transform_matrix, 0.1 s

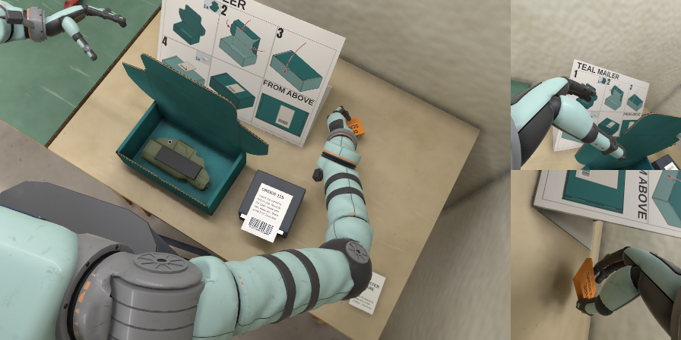R 539 -420 54, 43 -44 -79, 78 62 8, 38, tips 12 12 104, 18 66 105, 3 61 105. L 463 101 278, -17 -93 -32, -99 15 8, 81, tips 13 10 103, 18 -89 104, 3 -89 105. Camera 41 -347 1050, 31 10 -95, 32 -95 1
right matrix: -0.451 0.784 0.426 0.539 0.653 0.616 -0.441 -0.420 -0.608 0.080 -0.790 0.054; gripper: 0.038; thumb: 0.012 0.012 0.104; index: 0.018 0.066 0.105; middle: 0.003 0.061 0.105
left matrix: 0.030 -0.985 -0.170 0.463 -0.331 0.151 -0.932 0.101 0.943 0.084 -0.321 0.278; gripper: 0.081; thumb: 0.013 0.010 0.103; index: 0.018 -0.089 0.104; middle: 0.003 -0.089 0.105

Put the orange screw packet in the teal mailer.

right matrix: -0.500 0.712 0.493 0.491 0.643 0.686 -0.339 -0.414 -0.580 0.147 -0.801 0.077; gripper: 0.023; thumb: 0.013 0.019 0.103; index: 0.018 0.059 0.104
left matrix: 0.028 -0.985 -0.169 0.462 -0.331 0.150 -0.931 0.101 0.943 0.082 -0.322 0.278
